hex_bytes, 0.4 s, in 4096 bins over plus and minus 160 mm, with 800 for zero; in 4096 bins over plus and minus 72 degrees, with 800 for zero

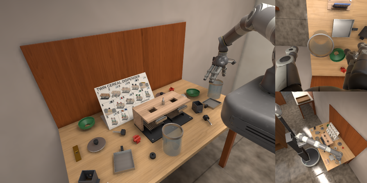R 606 496 1056, 0 100 0, -85 0 -53, 152, tips 0 -89 176, 30 116 163, 0 90 178, -30 118 162. Base. Camera 678, -4 48 88, 100 8 0

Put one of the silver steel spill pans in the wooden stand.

8118017E37FF80081C00080081C7FA80084A7CB8007C48068008107F8800800800
